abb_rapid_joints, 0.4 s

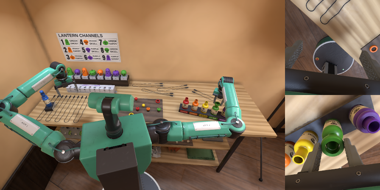R joints 85 105 -76 80 -90 100 -156, 313 -811 156, -1 1 -100, -75 -66 0, 43. L joints 126 52 -107 98 -66 99 -118, 558 308 303, 0 0 -100, 29 -96 0, 110. Torso joints 554. Base. Camera -415 -48 1010, 74 -15 -65, -22 -97 -2
T_ROB_R: MoveAbsJ [84.9,104.7,-75.8,80.1,-90.1,99.6,-155.7], vmax, fine, tool0;
T_ROB_R: g_MoveTo 42.7;
T_ROB_L: MoveAbsJ [126.5,52.0,-106.8,98.2,-66.4,99.0,-118.0], vmax, fine, tool0;
T_ROB_L: g_MoveTo 110.0;
Set_torso [554.1];
Set_base [0.0,0.0,0.0];

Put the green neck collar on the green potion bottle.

T_ROB_R: MoveAbsJ [84.3,105.1,-77.1,80.6,-89.5,97.8,-155.5], vmax, fine, tool0;
T_ROB_R: g_MoveTo 32.8;
Set_base [-0.1,0.0,0.0];
